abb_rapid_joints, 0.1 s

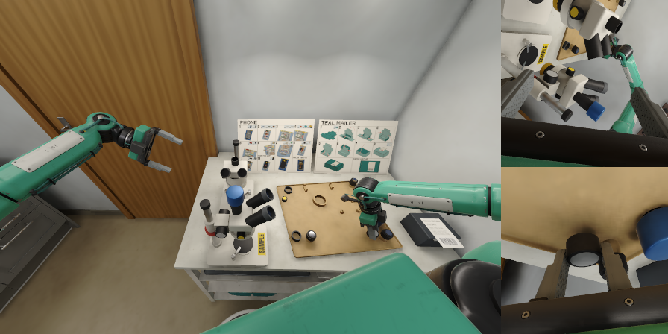R joints 88 90 -125 110 -108 85 -5, 286 -592 45, -43 -26 -87, 53 -85 -1, 36. L joints 81 37 -78 76 -41 77 -151, 646 94 326, -29 -81 -50, 9 -55 83, 110. Torso joints 714. Base. Camera 135 -27 691, 70 -22 -68, -30 -95 0
T_ROB_R: MoveAbsJ [88.0,89.6,-125.1,110.4,-107.8,85.1,-5.4], vmax, fine, tool0;
T_ROB_R: g_MoveTo 36.5;
T_ROB_L: MoveAbsJ [80.8,36.9,-77.5,75.6,-41.3,77.2,-151.2], vmax, fine, tool0;
T_ROB_L: g_MoveTo 110.0;
Set_torso [714.2];
Set_base [0.0,0.0,0.0];

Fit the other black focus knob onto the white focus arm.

T_ROB_R: MoveAbsJ [89.6,88.1,-122.0,109.9,-100.5,86.3,-8.6], vmax, fine, tool0;
T_ROB_R: g_MoveTo 24.8;
T_ROB_L: MoveAbsJ [80.8,36.7,-77.5,75.3,-41.3,77.3,-151.3], vmax, fine, tool0;
